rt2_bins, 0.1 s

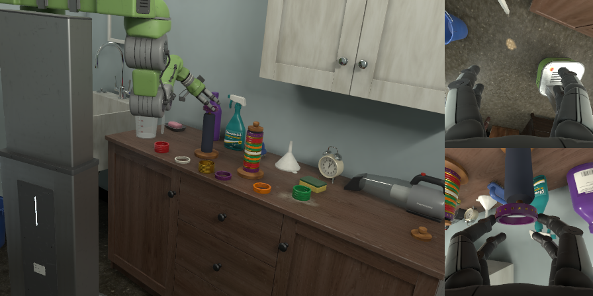R 701 -156 250, 54 -54 -65, 71 71 0, 65, tips 18 -44 147, 18 38 147, -18 32 146, -18 -32 146. L 364 478 59, 0 0 -100, 0 -100 0, 126, tips 18 74 147, 18 -74 147, -18 -74 147, -18 74 147. Base. Camera -987 -876 646, 89 34 -31, 39 -92 9

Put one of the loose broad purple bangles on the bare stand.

0 129 129 123 127 128 128 153 128 128 128 128 128 128 128 128 128 128 128 128 128 128 128 128 128 128 0 128 128 128 128 128 128 128 128 128 128 128 128 128 128 128
